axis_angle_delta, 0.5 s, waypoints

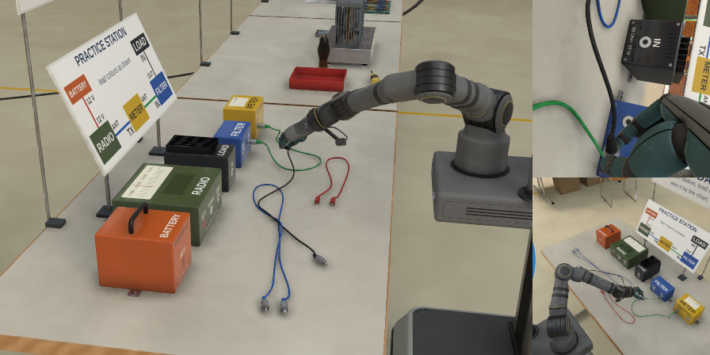R 579 -46 59, 41 -59 -70, 81 58 -1, 3, tips 13 28 104, 13 50 105, 6 38 53. Base. Camera 303 1862 821, 16 -90 -41, -98 -17 1

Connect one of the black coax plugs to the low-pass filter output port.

position: 4.0 1.3 -1.0; rotation: 0.01 0.01 1.00 36.3; gripper: 0.0; thumb: 0.3 2.3 -1.0; index: 0.5 -2.4 -1.1; middle: 0.0 0.0 0.0
